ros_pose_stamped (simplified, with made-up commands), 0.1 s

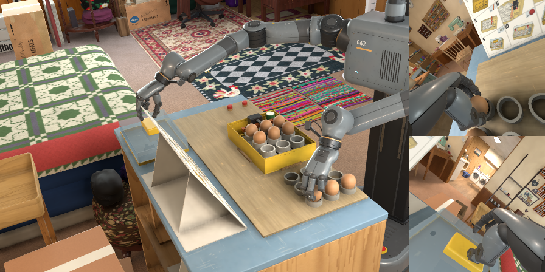R 735 -572 902, 17 -5 -98, 93 -31 18, 22, tips 16 20 123, 26 72 125, 6 44 75, -13 40 67. L 623 108 836, -1 0 -100, -98 -20 0, 36, tips 17 -20 123, 26 -72 125, 6 -73 125, -13 -40 63. Base. Camera 1538 758 1704, -54 -67 -51, -74 66 -9
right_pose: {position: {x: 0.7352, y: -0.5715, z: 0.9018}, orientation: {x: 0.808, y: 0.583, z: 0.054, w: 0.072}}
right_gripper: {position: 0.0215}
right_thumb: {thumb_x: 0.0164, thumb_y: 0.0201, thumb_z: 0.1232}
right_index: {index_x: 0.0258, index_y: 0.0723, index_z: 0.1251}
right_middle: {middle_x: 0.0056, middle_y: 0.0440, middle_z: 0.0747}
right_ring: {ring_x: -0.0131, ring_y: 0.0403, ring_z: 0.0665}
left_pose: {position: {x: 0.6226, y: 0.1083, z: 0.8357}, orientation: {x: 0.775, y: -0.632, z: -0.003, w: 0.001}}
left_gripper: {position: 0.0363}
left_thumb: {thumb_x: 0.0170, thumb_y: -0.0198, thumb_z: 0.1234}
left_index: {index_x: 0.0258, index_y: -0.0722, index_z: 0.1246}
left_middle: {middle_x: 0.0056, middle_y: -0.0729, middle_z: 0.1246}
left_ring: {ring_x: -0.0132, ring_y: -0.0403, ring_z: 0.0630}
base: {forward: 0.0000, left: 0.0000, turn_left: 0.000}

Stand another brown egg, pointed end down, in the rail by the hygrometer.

right_pose: {position: {x: 0.7349, y: -0.5717, z: 0.9021}, orientation: {x: 0.808, y: 0.583, z: 0.054, w: 0.072}}
right_gripper: {position: 0.0220}
right_thumb: {thumb_x: 0.0165, thumb_y: 0.0203, thumb_z: 0.1233}
right_index: {index_x: 0.0257, index_y: 0.0721, index_z: 0.1251}
right_middle: {middle_x: 0.0056, middle_y: 0.0442, middle_z: 0.0750}
right_ring: {ring_x: -0.0132, ring_y: 0.0403, ring_z: 0.0666}
left_pose: {position: {x: 0.6192, y: 0.1046, z: 0.8719}, orientation: {x: 0.775, y: -0.632, z: -0.003, w: 0.000}}
left_gripper: {position: 0.0217}
left_thumb: {thumb_x: 0.0179, thumb_y: -0.0296, thumb_z: 0.1217}
left_index: {index_x: 0.0258, index_y: -0.0664, index_z: 0.1239}
left_middle: {middle_x: 0.0056, middle_y: -0.0662, middle_z: 0.1235}
left_ring: {ring_x: -0.0132, ring_y: -0.0403, ring_z: 0.0603}
